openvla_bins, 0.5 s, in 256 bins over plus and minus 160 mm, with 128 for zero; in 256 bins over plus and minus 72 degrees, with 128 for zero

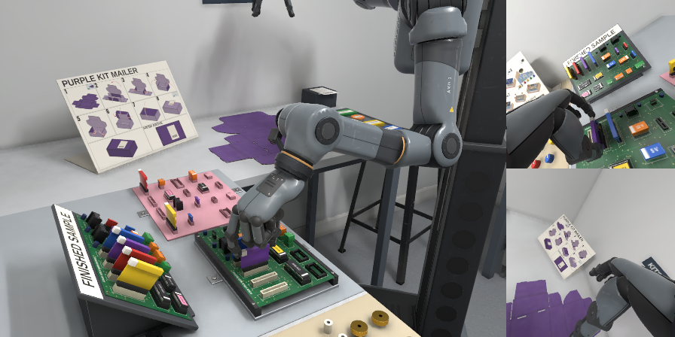R 64 -499 1379, 0 91 40, -96 -11 26, 96, tips 17 -13 122, 29 106 123, 6 107 125, -18 107 121. L 4 130 726, -2 90 44, 77 -26 58, 30, tips 14 -14 123, 26 -77 125, 6 -45 64, -14 -43 57. Base. Camera 1342, 0 -91 -41

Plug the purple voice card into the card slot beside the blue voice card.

128 128 128 128 128 128 255 128 128 128 128 128 128 128 128 128 128 128 128 128 126 127 128 128 128 92 123 158 134 131 99 136 128 128 128 128 128 128 128 128 128
